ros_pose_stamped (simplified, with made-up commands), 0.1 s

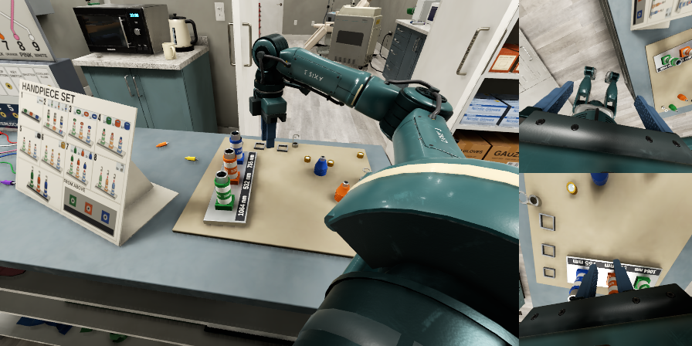R 446 -478 137, 0 1 -100, -87 50 0, 29. L 352 7 401, 0 0 -100, 0 -100 0, 110. Base. Head -47 38. Camera 88 -63 454, 54 -58 -62, -73 -68 0
right_pose: {position: {x: 0.4458, y: -0.4777, z: 0.1372}, orientation: {x: -0.500, y: 0.866, z: 0.002, w: 0.003}}
right_gripper: {position: 0.0289}
left_pose: {position: {x: 0.3525, y: 0.0071, z: 0.4012}, orientation: {x: 1.000, y: 0.000, z: 0.000, w: 0.001}}
left_gripper: {position: 0.1100}
base: {forward: 0.0000, left: 0.0000, turn_left: 0.000}
head: {pan: -0.819, tilt: 0.664}

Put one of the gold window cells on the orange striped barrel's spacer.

right_pose: {position: {x: 0.4194, y: -0.5256, z: 0.1292}, orientation: {x: -0.508, y: 0.861, z: 0.002, w: 0.003}}
right_gripper: {position: 0.0319}
base: {forward: 0.0001, left: 0.0000, turn_left: 0.000}
